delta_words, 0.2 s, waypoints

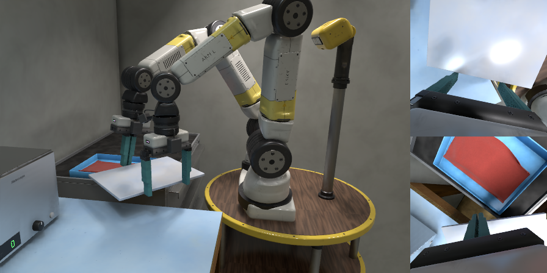R -242 352 982, -15 98 -11, 76 18 63, 4. L -92 355 818, 1 100 -1, 76 -1 65, 110. Camera 435, 1 26 97, 100 -2 0

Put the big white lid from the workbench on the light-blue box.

R left 7 up 2 away 49 cw 8 tipright 1 open 3 L left 39 up 3 away 38 tipaway 1 cw 8 tipleft 1 close 1
